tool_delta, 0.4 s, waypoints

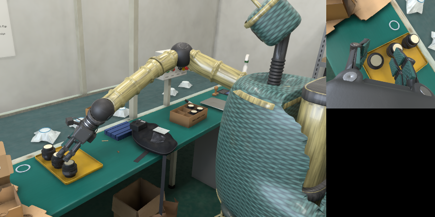R -357 584 941, -64 77 -5, -8 0 100, 62. Base. Camera 1462, 2 38 93, 100 -4 0

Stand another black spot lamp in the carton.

R479498525 B500500500
